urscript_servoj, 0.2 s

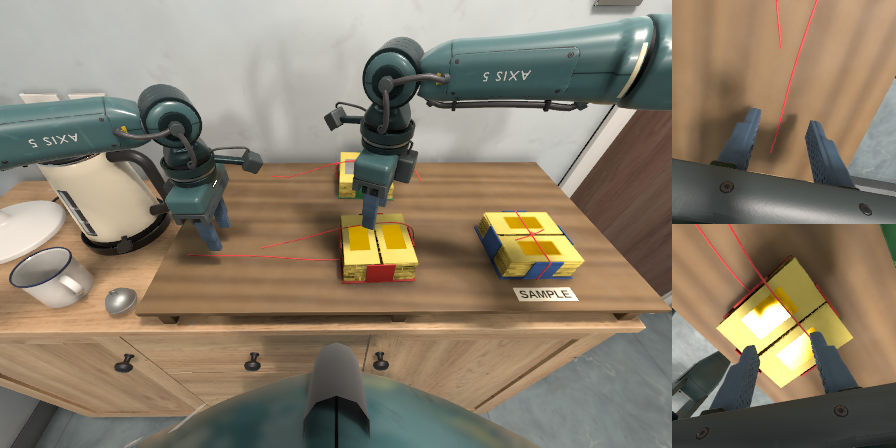R joints 109 24 -106 96 -73 81 3, 456 -64 972, 0 1 -100, 91 -41 0, 50. L joints 99 48 -101 106 -85 85 -33, 449 206 925, 0 0 -100, -100 0 0, 44. Torso joints 354. Base. Head 0 45. Camera 111 0 1284, 71 0 -71, 0 -100 0
servoj([1.9075, 0.4108, -1.8415, 1.6676, -1.2746, 1.4069, 0.0444]) # right
rq_move(139) # right
servoj([1.7323, 0.8335, -1.7647, 1.8462, -1.4874, 1.4759, -0.5694]) # left
rq_move(152) # left
set_torso([0.354])
set_base([0.000, 0.000, 0.0000])
set_head([0.0013, 0.7853])

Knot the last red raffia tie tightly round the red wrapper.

servoj([1.8893, 0.4832, -1.8181, 1.7061, -1.3012, 1.4339, -0.2737]) # right
servoj([1.7329, 0.8357, -1.7648, 1.8486, -1.4888, 1.4752, -0.5681]) # left
set_base([0.000, 0.000, -0.0001])
set_head([0.0035, 0.7854])
